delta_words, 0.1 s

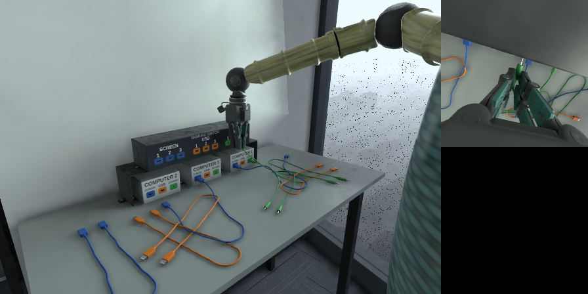R 60 289 958, 0 100 0, 76 0 65, 9. Camera 430, -1 30 95, 100 2 0

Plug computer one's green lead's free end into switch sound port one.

R left 5 up 1 away 5 tipaway 0 close 9
